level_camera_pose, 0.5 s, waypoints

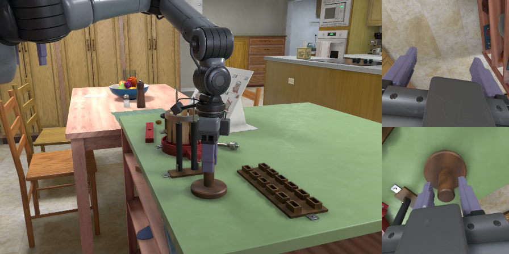R 45 305 763, -1 100 0, -21 -1 -98, 44. L -545 82 1132, 0 100 0, 98 0 -20, 94. Base. Camera 380, 0 27 96, 100 0 0
R511576441499600500479499402044 L364521533500600500598500480094 B500500500

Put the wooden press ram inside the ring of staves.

R511576441499600500479499402004
